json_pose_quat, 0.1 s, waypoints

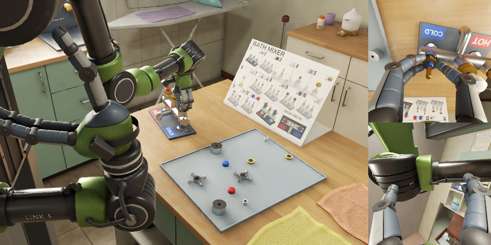R 76 -219 1464, -72 3 69, -69 2 -72, 126, tips 0 -75 146, 12 74 147, -12 74 147. L 351 565 971, 1 -4 -100, -37 93 -4, 18, tips 0 19 144, 12 -16 146, -12 -17 146. Base. Camera 219 -660 1666, 10 84 -53, 99 -11 0
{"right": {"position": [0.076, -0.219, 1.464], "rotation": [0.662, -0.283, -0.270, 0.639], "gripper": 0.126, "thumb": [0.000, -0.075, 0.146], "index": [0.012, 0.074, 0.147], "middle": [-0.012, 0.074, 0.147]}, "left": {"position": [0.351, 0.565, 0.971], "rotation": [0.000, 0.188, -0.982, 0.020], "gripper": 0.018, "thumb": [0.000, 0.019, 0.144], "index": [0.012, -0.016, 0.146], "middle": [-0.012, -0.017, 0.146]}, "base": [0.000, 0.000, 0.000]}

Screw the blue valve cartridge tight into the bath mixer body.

{"right": {"rotation": [0.664, -0.283, -0.270, 0.638]}, "left": {"rotation": [0.004, -0.249, -0.968, 0.013], "gripper": 0.004, "thumb": [0.000, -0.002, 0.135], "index": [0.012, 0.000, 0.140], "middle": [-0.012, 0.001, 0.139]}, "base": [0.000, 0.000, -0.001]}
